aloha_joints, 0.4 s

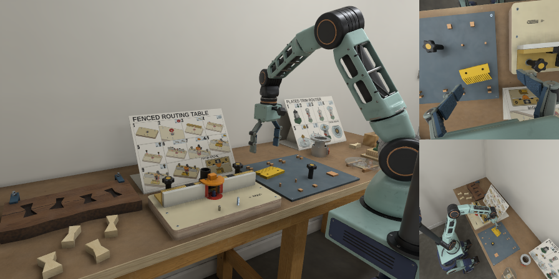R joints -30 28 -38 99 19 60 -24, 518 10 128, 0 0 -100, -17 99 0, 134. Torso joints 284. Base. Camera -291 760 474, 82 -50 -28, -51 -86 2
[-0.524, 0.484, -0.660, 1.728, 0.339, 1.045, -0.426, 0.97, 0.284, 0.000, 0.000, 0.000]

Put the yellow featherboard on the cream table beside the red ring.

[-0.370, 0.602, -0.612, 1.781, 0.430, 0.892, -0.589, 0.97, 0.285, 0.000, 0.000, 0.000]
